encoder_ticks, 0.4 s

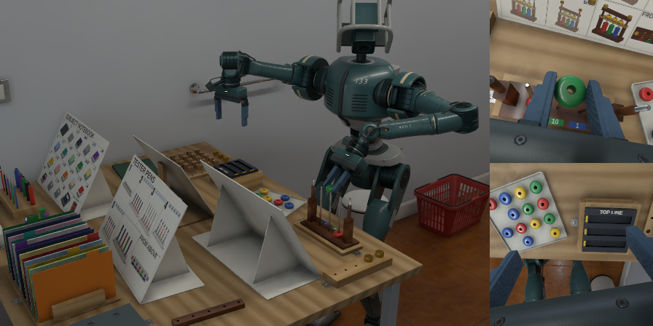R joints 106 32 -87 70 -80 106 -139, 544 -202 306, -1 0 -100, 0 -100 0, 110. L joints 99 61 -106 113 56 -47 -127, 558 232 181, 68 -19 -70, -26 -97 1, 32. Torso joints 397. Base. Camera 2068 1184 994, -70 -61 -38, -65 76 -1
3256,2407,1063,2848,1134,3253,462,110,3178,2744,842,3338,2690,1510,602,32,397,0,0,2048

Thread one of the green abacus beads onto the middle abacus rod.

3255,2407,1063,2849,1133,3252,462,110,3146,2734,815,3329,2628,1544,644,24,398,0,0,2048
